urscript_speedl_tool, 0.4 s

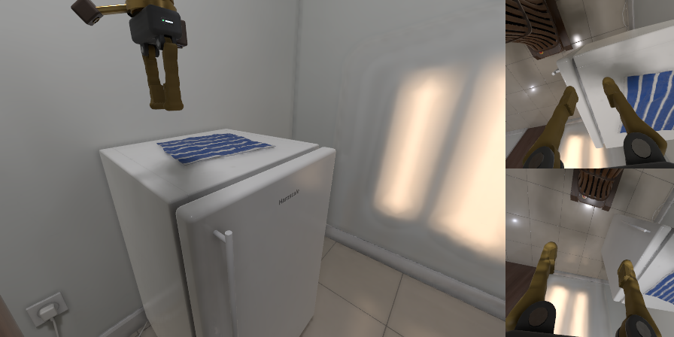R 176 -85 121, 0 100 0, -72 0 69, 100. L -149 12 367, -1 100 -2, -71 1 70, 43. Camera 1024, 0 35 94, 100 1 0

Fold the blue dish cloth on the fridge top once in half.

speedl(in_tool([0.000, 0.000, 0.000, 0.00, 0.00, 0.00]), a=5) # right
rq_move(0) # right
speedl(in_tool([-0.151, 0.152, 0.093, 0.00, -0.02, 0.20]), a=5) # left
rq_move(178) # left
